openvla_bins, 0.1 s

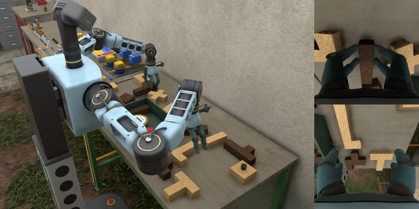R 123 134 1096, 3 85 53, 55 43 -72, 112, tips 19 -69 129, 19 69 129, -19 69 129, -19 -69 129. L -32 -122 1736, 3 85 53, 55 43 -72, 31, tips 19 23 130, 19 -24 131, -19 -23 131, -19 23 131. Base. Camera 1660, -3 -85 -53

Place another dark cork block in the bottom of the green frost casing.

128 128 128 128 128 128 255 128 128 128 128 128 128 128 128 128 128 128 128 130 127 111 130 141 134 36 128 128 128 128 128 128 128 128 128 128 128 128 128 128 128
